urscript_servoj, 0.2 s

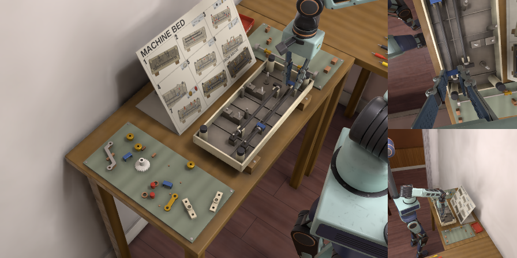R joints 111 54 78 126 -65 61 106, 268 -295 126, 0 1 -100, 98 -21 0, 24. Torso joints 441. Base. Camera 160 663 1093, 25 -56 -79, -92 -40 -1
servoj([1.9450, 0.9503, 1.3588, 2.1997, -1.1299, 1.0694, 1.8578])
rq_move(210)
set_torso([0.441])
set_base([0.000, 0.000, 0.0000])

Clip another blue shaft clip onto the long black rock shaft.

servoj([1.9455, 0.9692, 1.3019, 2.1638, -1.1619, 1.0469, 1.8360])
rq_move(255)
